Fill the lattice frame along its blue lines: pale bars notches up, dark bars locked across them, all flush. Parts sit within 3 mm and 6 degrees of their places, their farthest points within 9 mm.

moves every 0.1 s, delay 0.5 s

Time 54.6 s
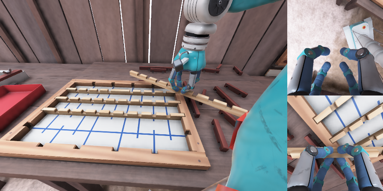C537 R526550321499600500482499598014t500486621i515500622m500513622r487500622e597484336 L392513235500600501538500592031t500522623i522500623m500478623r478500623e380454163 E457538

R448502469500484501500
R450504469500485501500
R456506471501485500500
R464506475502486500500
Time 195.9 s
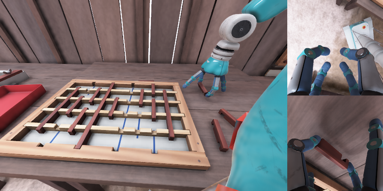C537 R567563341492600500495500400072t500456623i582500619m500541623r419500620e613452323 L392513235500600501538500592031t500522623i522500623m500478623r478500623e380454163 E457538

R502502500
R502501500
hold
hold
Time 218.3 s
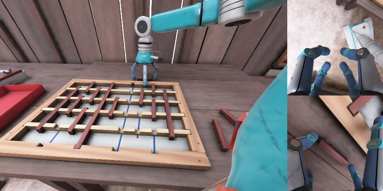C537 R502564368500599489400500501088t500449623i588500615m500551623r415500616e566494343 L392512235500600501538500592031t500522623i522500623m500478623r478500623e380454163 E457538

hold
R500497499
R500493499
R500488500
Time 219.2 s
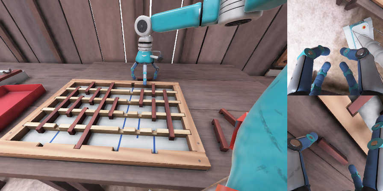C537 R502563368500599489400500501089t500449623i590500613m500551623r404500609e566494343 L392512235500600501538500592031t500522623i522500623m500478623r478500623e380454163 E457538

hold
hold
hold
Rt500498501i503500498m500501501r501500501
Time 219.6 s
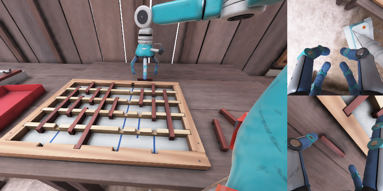C537 R502556368500599489400500501089t500449623i590500613m500551623r404500609e568490344 L392512235500600501538500592031t500522623i522500623m500478623r478500623e380454163 E457538

Rt500493502i498500501m500506501r506500505
Rt500487502i490500506m500514501r515500510
Rt500485501i483500510m500518500r520500513
Rt500487499i485500508m500515499r518500510
Rt500491498
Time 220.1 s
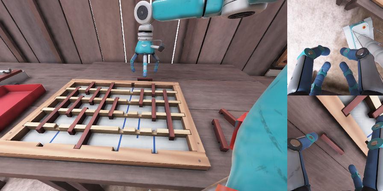C537 R502554368500599489400500501089t500449623i591500613m500551623r404500609e568489345 L392512235500600501538500592031t500522623i522500623m500478623r478500623e380454163 E457538

hold
Rm500501500
hold
R500497500501498500500t500509500i491500500m500492500r509500500
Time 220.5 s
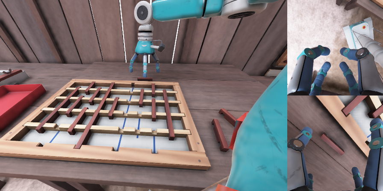C537 R502554368500599489400500501120t500434625i580500620m500567624r419500619e568489345 L392512235500600501538500592031t500522623i522500623m500478623r478500623e380454163 E457538

R500495500501495500500t500513500i487500500m500488500r512500500
R500494499501490501500t500512500i488500500m500489500r511500500
R500495499502484502500t500508499i489500499m500490499r510500499
R499496499503479502500t500506500i489500500m500490500r511500500
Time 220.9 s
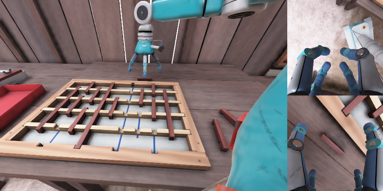C537 R502554368500599489400500501126t500427623i573500623m500573623r427500623e568489345 L392512235500600501538500592031t500522623i522500623m500478623r478500623e380454163 E457538

R499498499503476501500t500505500i488500500m500489500r511500500
R499500499503474501500t500505500i488500500m500489500r512500500
R499502499504474501500t500506500i488500500m500489500r511500500e500496501
R499503499504476501500t500507500i488500500m500489500r512500500
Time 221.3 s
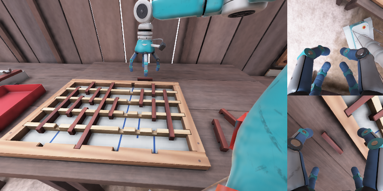C537 R502552368500600491401498486105t500441623i559500623m500559624r440500623e568489345 L392512235500600501538500592031t500522623i522500623m500478623r478500623e380454163 E457538

R499503500504479501500t500508500i488500500m500488500r512500500
R499504499503484501500t500509500i488500500m500488500r512500500
R500503499502490500500t500508500i488500500m500488500r512500500
R500501499501495500500t500512500i488500500m500487500r513500500
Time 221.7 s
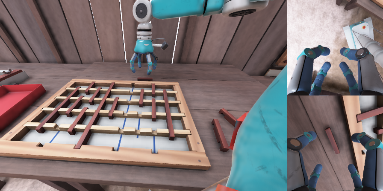C537 R501553368500600494411498455088t500447623i547500623m500548623r452500623e568488345 L392512235500600501538500592031t500522623i522500623m500478623r478500623e380454163 E457538

Rt500512500i495500500m500489500r506500500
Rt500512500i494500500m500494500r506500500
Rt500512500m500496500r504500500
Rt500502499i493500498m500494498r507500498
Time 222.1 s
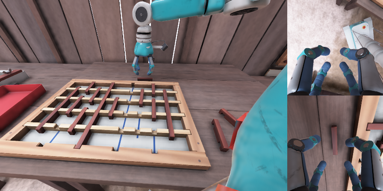C537 R500555368500600500426500432065t500457623i533500623m500535624r465500623e568488345 L392512235500600501538500592031t500522623i522500623m500478623r478500623e380454163 E457538

Rt500503500i498500500m500498500r502500500
R502501500t500502500i497500499m500496499r504500499
R503504500t500509497i491500496m500491496r510500496
R503508500t500501500i499500500m500500499r501500500
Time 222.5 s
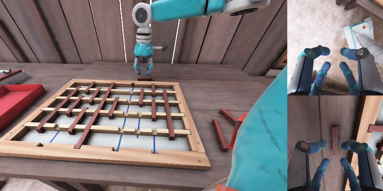C537 R500555368500600500428500430041t500470623i525500623m500524624r475500624e568488345 L392512235500600501538500592031t500522623i522500623m500478623r478500623e380454163 E457538

R502511500t500501501i503500501m500504501r497500501
R502512500
R501512500r496500501
R501509499t500505500i497500501m500496501r504500501
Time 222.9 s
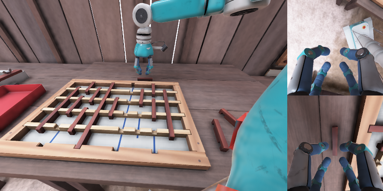C537 R501556368500600500428500430032t500475623i521500623m500520623r479500623e569488345 L392512235500600501538500592031t500522623i522500623m500478623r478500623e380454163 E457538

R500505499t500506499
R500502499t500506500i495500500m500495500r505500500
Rt500505500i494500500m500494500r506500500
Rt500505500i494500499m500494499r506500499
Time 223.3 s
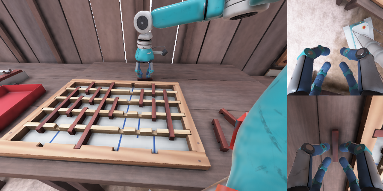C537 R501561368500600500428500431031t500477623i521500623m500522623r479500623e569490344 L392512235500600501538500592031t500522623i522500623m500478623r478500623e380454163 E457538

Rt500501499i499500499m500498499r502500499
Rt500510495i485500492m500485492r515500492
R501496500t500519488i473500482m500473482r528500481
R501491500t500525483i465500473m500465473r535500472
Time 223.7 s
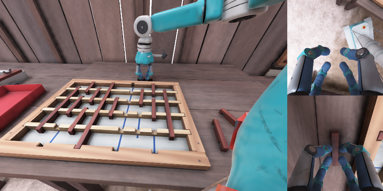C537 R501563368500600500428500430020t500484623i517500623m500517624r483500624e568492344 L392512235500600501538500592031t500522623i522500623m500478623r478500623e380454163 E457538

R500484500i467500474r533500473
R500478499
R498475496500499500500
R494477490500496500500
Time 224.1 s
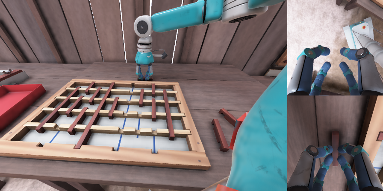C537 R501563368500600500428500430015t500486622i515500622m500515623r486500623e568492344 L392512235500600501538500592031t500522623i522500623m500478623r478500623e380454163 E457538

R486482480500490500500
R477487470500483500500
R470492460500479500500
R466496455500476500500
